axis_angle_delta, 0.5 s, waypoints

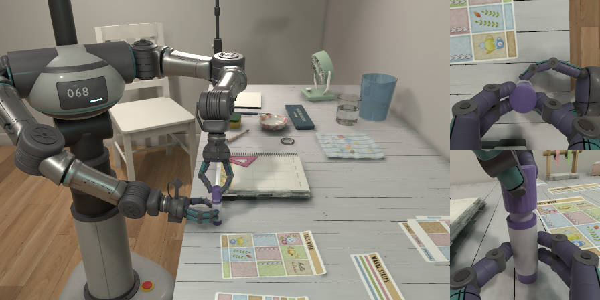R 431 179 34, 55 83 -11, 84 -55 0, 15, tips 0 -14 96, 8 13 97, -8 13 96. L 432 184 88, 30 -18 -94, -59 -81 -3, 12, tips 0 12 95, 8 -12 96, -8 -12 96. Camera 1030 -127 514, -78 43 -45, 49 87 0

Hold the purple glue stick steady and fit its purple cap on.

right position: 0.0 0.0 0.0; gripper: 0.1; thumb: 0.0 1.6 -0.7; index: 0.0 -1.3 -0.5; middle: 0.0 -1.2 -0.5
left position: -0.1 0.0 -0.8; gripper: 0.0; thumb: 0.0 -1.9 -1.0; index: 0.0 1.7 -0.8; middle: 0.0 1.7 -0.7
